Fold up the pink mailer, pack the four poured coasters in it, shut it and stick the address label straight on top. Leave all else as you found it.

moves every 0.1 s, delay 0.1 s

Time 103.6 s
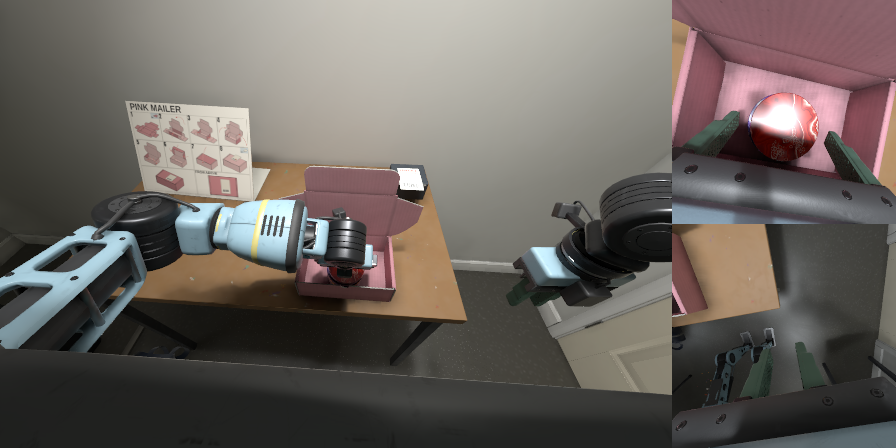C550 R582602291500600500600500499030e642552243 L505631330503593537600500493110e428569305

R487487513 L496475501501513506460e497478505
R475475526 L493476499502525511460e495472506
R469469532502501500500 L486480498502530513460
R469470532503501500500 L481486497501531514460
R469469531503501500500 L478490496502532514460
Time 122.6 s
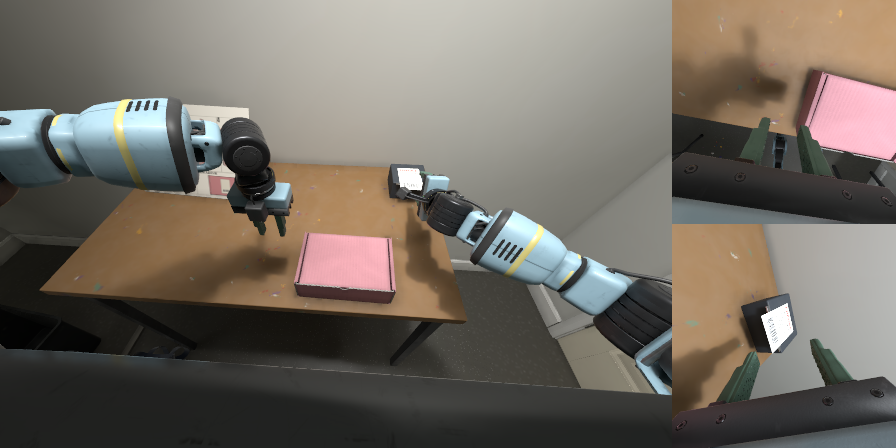C550 R562614382506542590503409542066e610584275 L464607334500600500600500493036e397536299

hold
R501518509503500500460
R502534519505500499460
R502537527505500499467
R502526531506501500500
R502515526
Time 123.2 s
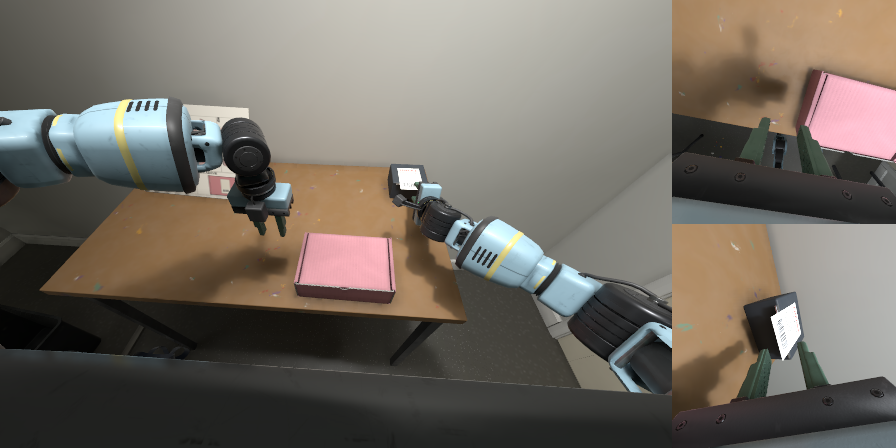C550 R563626392506536593502407536024e599591278 L464607334500600500600500492036e397536299

R501505519
R501497512
R500497505
R501498502
hold
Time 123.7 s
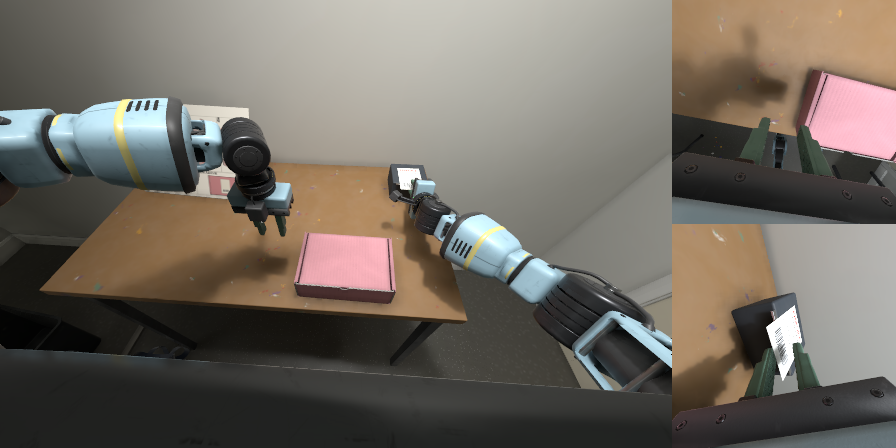C550 R564628399507534594503406534024e594591281 L464607334500600500600500492036e398536299

hold
R500500499500500500476
hold
hold
hold
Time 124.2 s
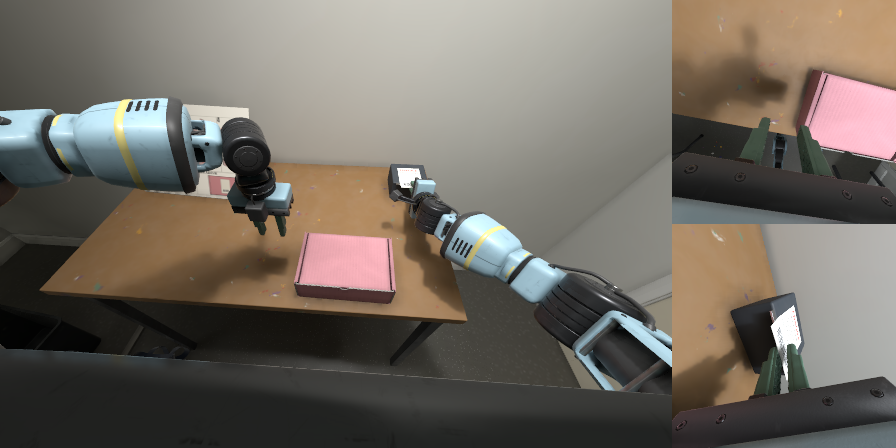C550 R564628399507534594503406534003e594591281 L464607334500600500600500492036e398536299

R500500500
R500494499
R500485498
R499474494e515487500
R499465490e520483499
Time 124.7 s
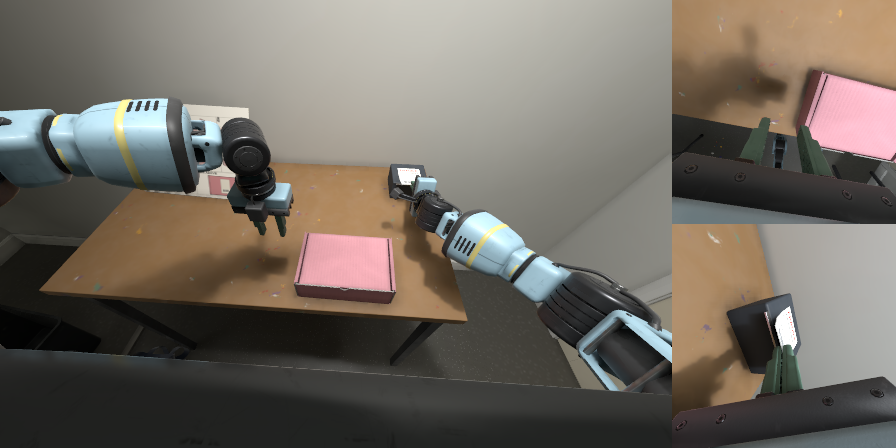C550 R564625399507534594503406534000e596589281 L464607334500600500600500492036e398536299

R499462483
R498465478
R499478485
R500491495
hold
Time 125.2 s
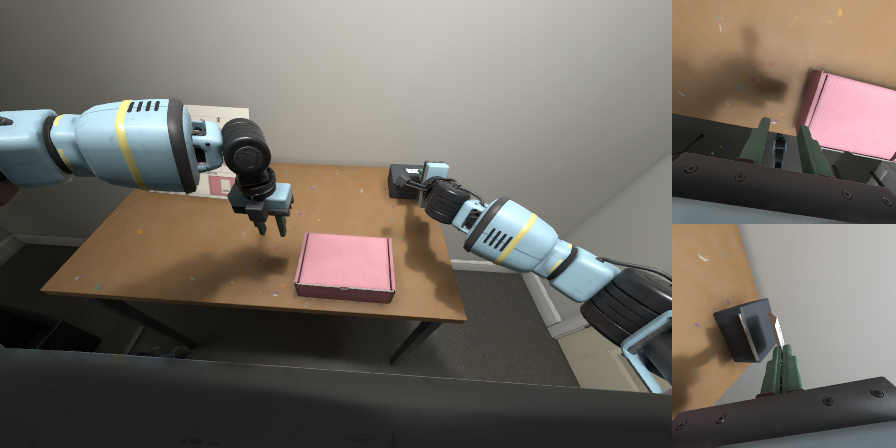C550 R563608390507534594503406534000e607583279 L464607334500600500600500492036e398536299

hold
R492497480
R484494459499500500500
R481494451497500500500
R481493452496500500500e512500490
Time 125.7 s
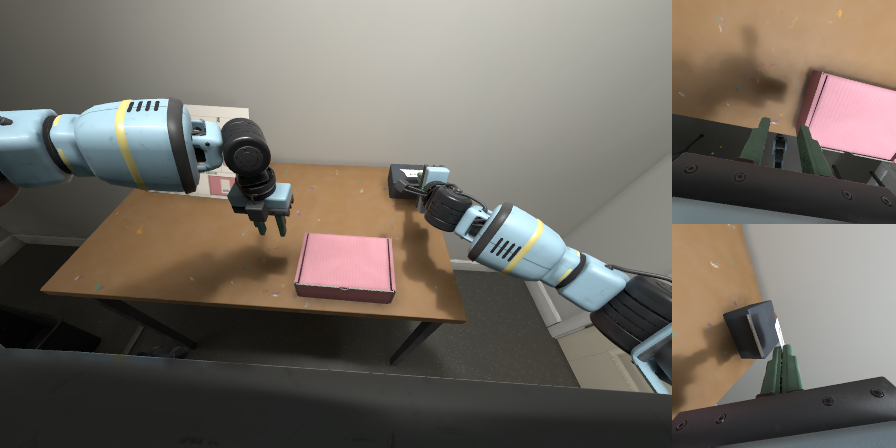C550 R560606382507535593503406535000e610584275 L464607334500600500600500492036e398536299

R481495452495500500500
R480494452495500500500
R480494451495500500500
R480494452495500500500
R477495453495501500500e493505502
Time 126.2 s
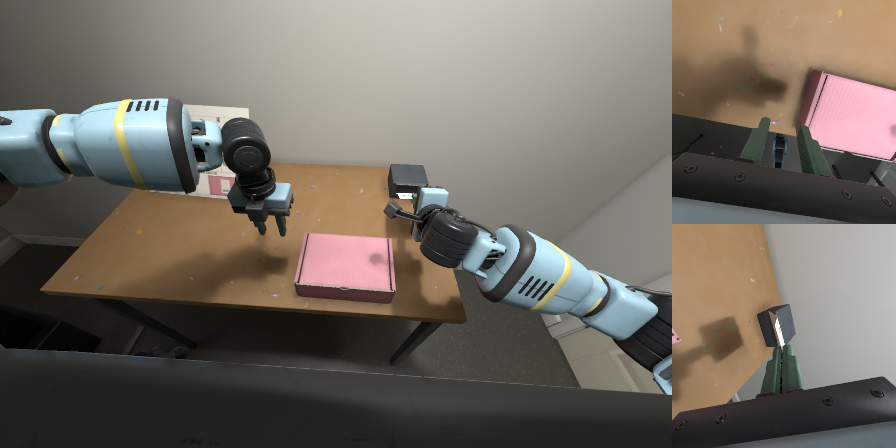C550 R549602355506543590503410542000e614585270 L464607334500600500600500492036e398536299

R473496457495501500500e485507508
R464498464494500501500e473512515
R456502473494500501500e461515520
R451502485495500500500
R449503495495501500500
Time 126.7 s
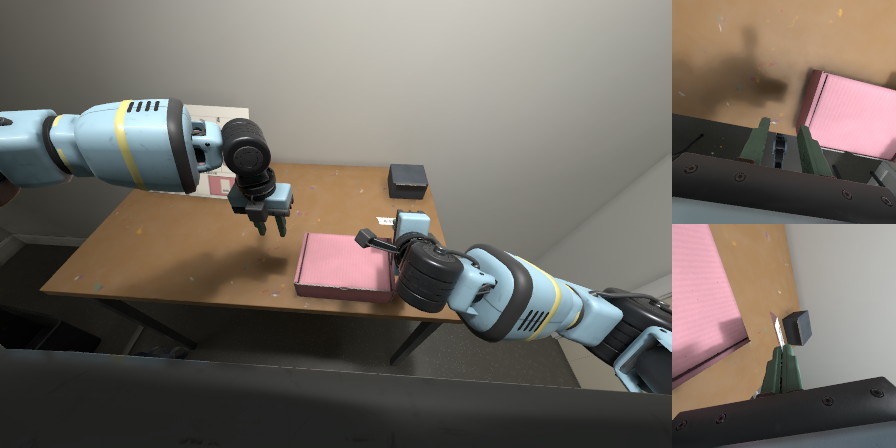C550 R532601334506551586504414551000e603591276 L464607334500600500600500492036e397536299

R448506499
R450505500498500500500
R469503500
R490501500
hold
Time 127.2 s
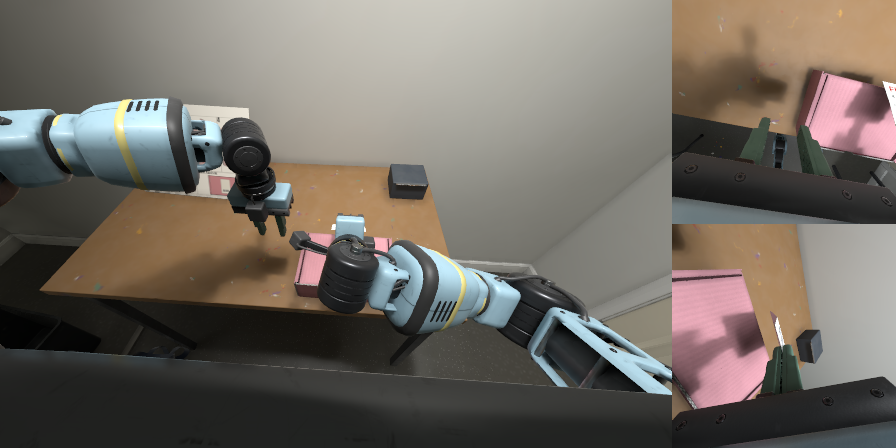C550 R508603332507556583504417556000e578595284 L464607334500600500600500492036e398536299

hold
hold
hold
R501517490
R501532481e506513487
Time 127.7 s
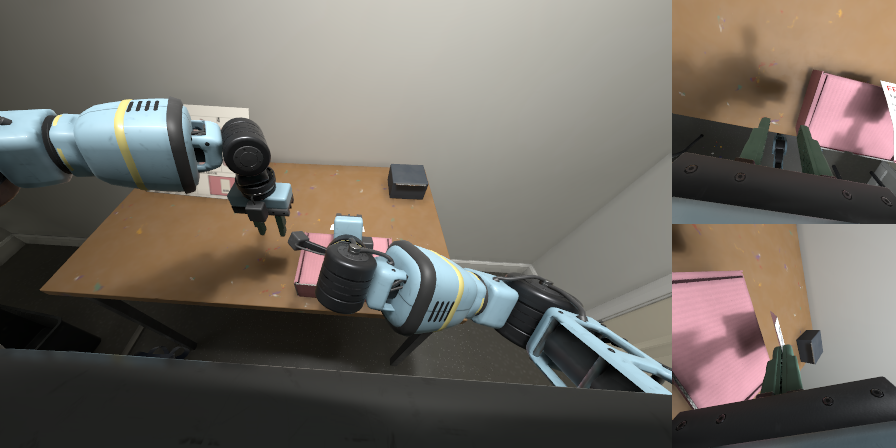C550 R507603332507556583504417556000e577595284 L464607334500600500600500492036e398536299

R500529480
R500517485
R499515488
R499514491
R499516491
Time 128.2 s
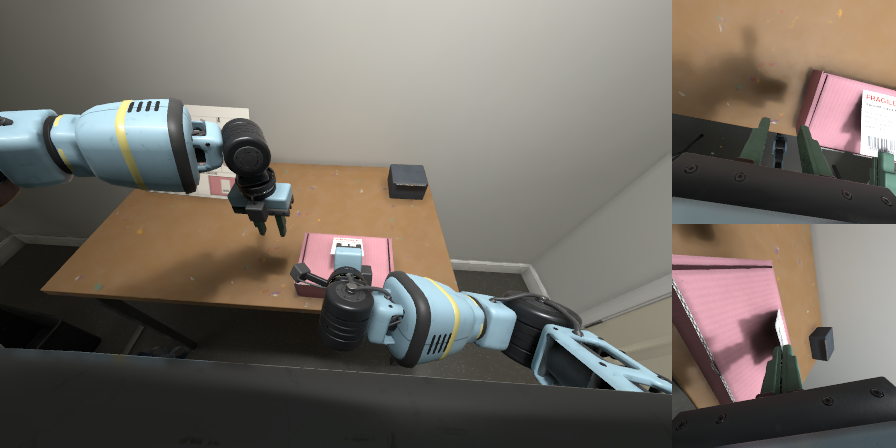C550 R507616324507556583504417556000e579601278 L464608334500600500600500492036e398536299

R500515492
R500514494
R500513495
R499510497
R500507498
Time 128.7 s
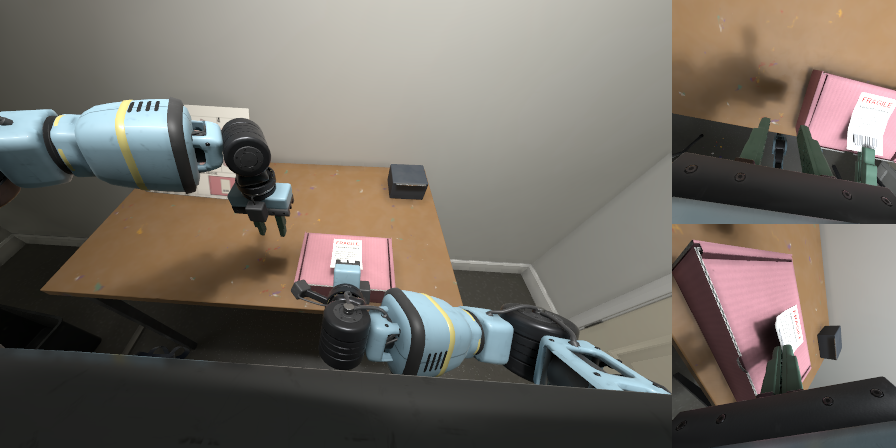C550 R507624320507556583504417556000e580605274 L464607334500600500600500492036e398536299

R500504499
R500502499500500500515
hold
hold
hold
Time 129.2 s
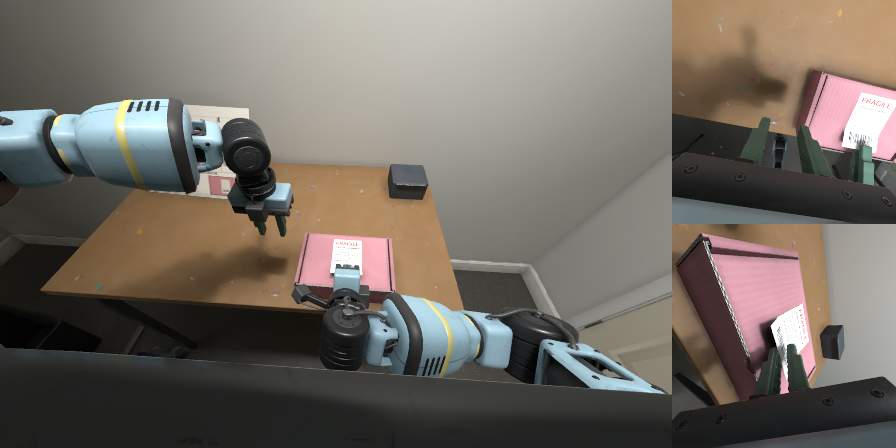C550 R507626320507556583504417556015e580605274 L464607334500600500600500492036e398536299

R499498499
R499491489
R500483480500500500540
R510475488498500500540e505494506
R522471503496500500540e517486509 L503501500
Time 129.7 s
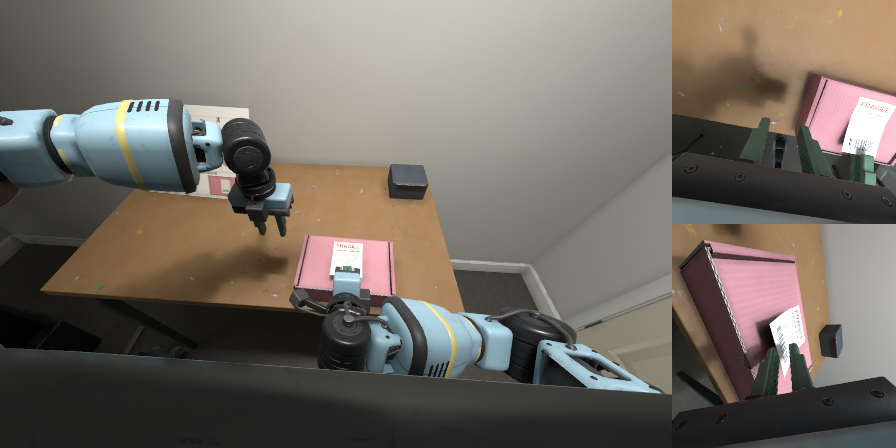C550 R507622315507556583504417556017e579606274 L464608334500600500600500492036e398536299

R536477514495500500534e533484504 L519505503
R546486518494500501500e544484496 L536509506
R550490518494500501500e548483491 L544512506
R551489516495500500500e548479488 L545511506
R550489515495500500500e547477485 L544511506
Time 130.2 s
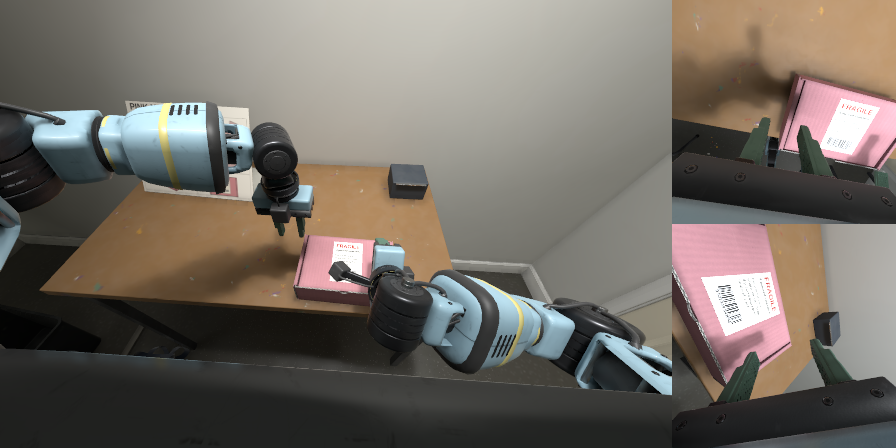C550 R527611321506564577505423563066e597597274 L476611336500600499600500492036e409538304

R549489514495501501500e544476482 L543511507
R550489514496501501500 L543513506
R550489514496500500500 L541516505
R550489514 L534526502
R546489514 L526531501
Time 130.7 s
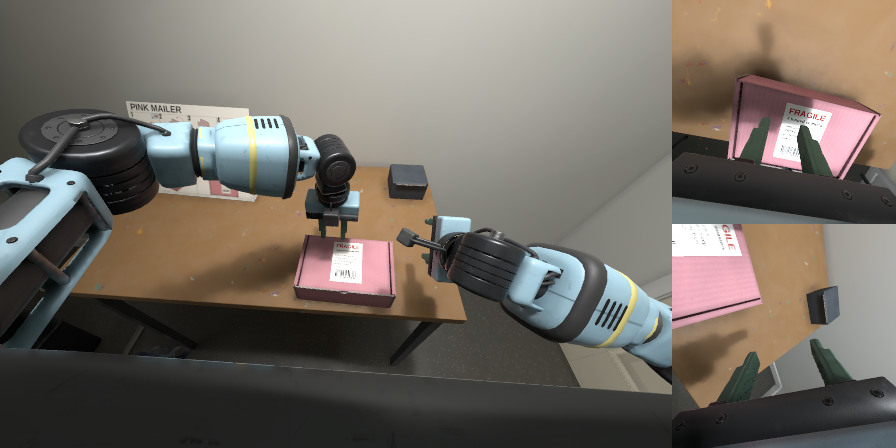C550 R557605330506571571505429570066e625581261 L502620340500600499600500493036e436547309

R529493508 L514522500
hold
R500500500
hold
hold
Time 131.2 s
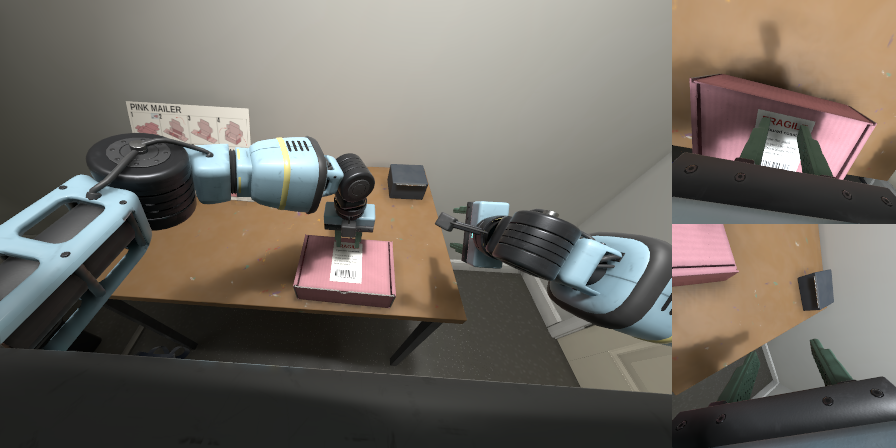C550 R567602333506571571505429570066e630577256 L507627340500600500600500493036e440551309

hold
hold
R500500500
L500500500
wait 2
L500508497500501500500
L500515495500502500500
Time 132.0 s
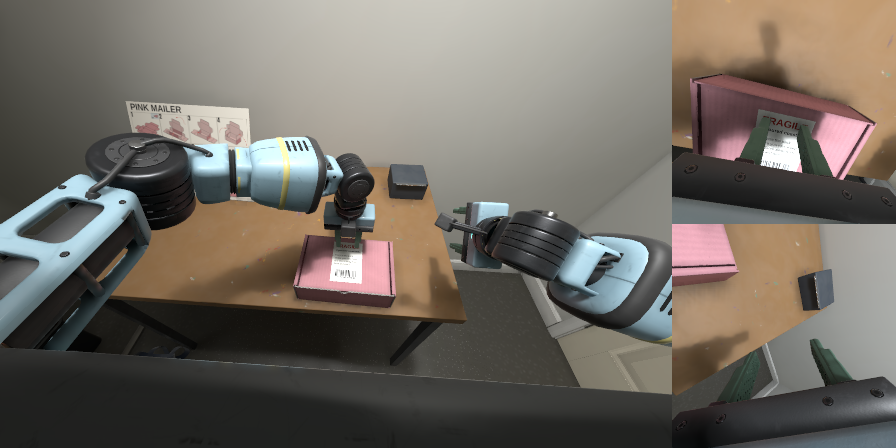C550 R567602333506571571505429570066e630577256 L507627340500600500600500492036e440551309

L500511495e501502500
hold
L499501494
L499496488
L498496480
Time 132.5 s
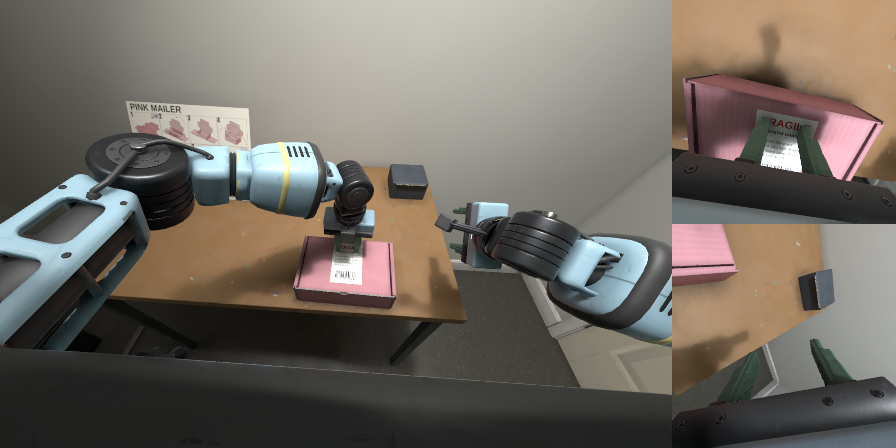C550 R567602332506571571505429570066e630577256 L507629336500600500600500491036e439550309

L497498476
L498506481
L499510491
L500507497
L500505497
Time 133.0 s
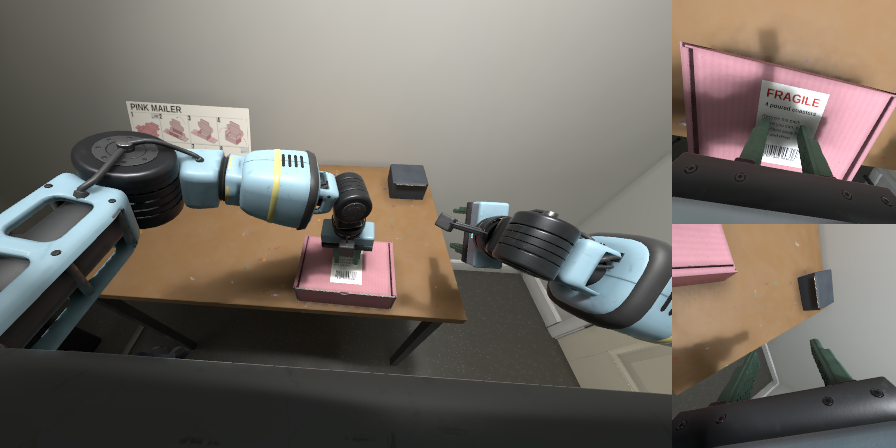C550 R567602333506571571505429570066e630577257 L506630329500600501600500491036e436550309

L500500494
R500500500 L499496488
L498496481e495493500
L498499475
L499505481
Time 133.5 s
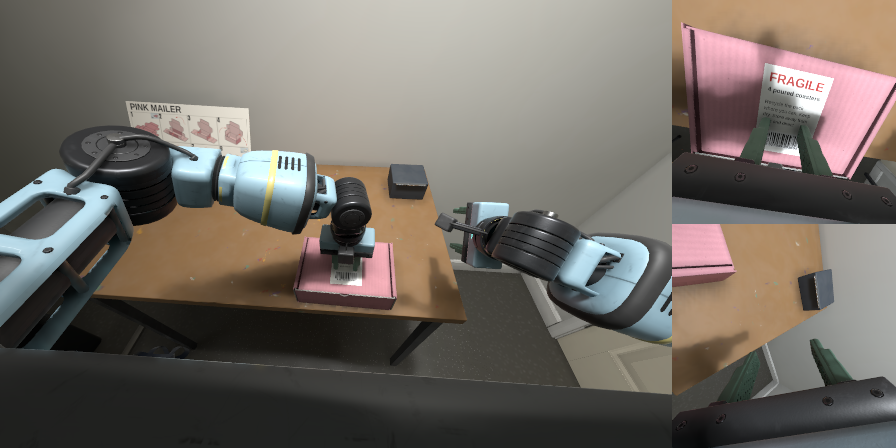C550 R567602333506570571505429570066e630577256 L506629323500600500600500491036e435549309

L499510491
L499507498
L499502499499500500530
L498485499
L495465500
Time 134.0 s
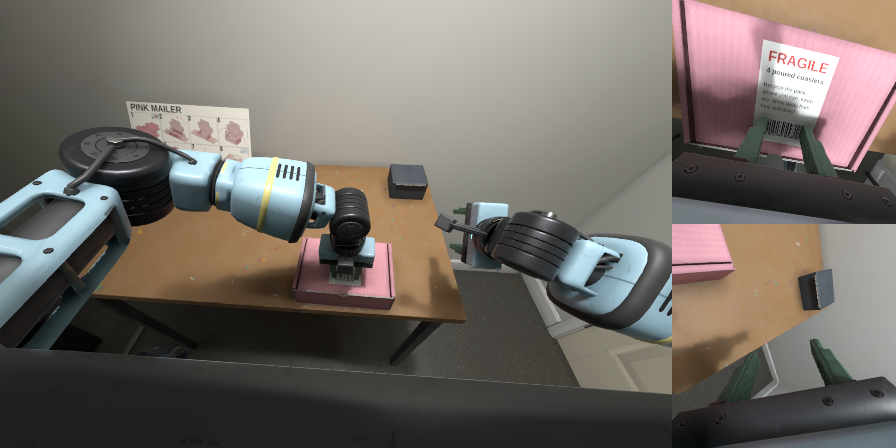C550 R567603332506571570505429571066e630577256 L505628319500600500600500491058e433548309

L484458502e479473498
L470466503e468476496
L459475504e460482493
L454481505
L453483506
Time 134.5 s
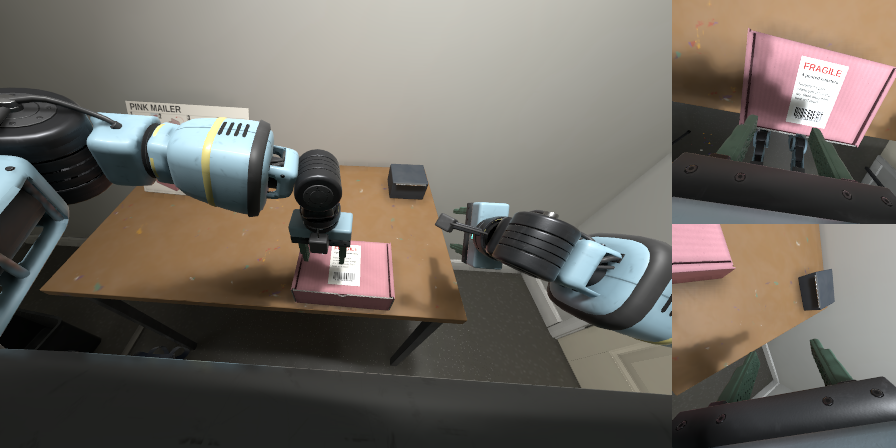C550 R567602332506571571505429570066e630577256 L491611320500600500600500491066e420538307

L453484505
L454484504e458490481
L453484504e461490479
L453484505500500501500e462493477
L457485505e467496478
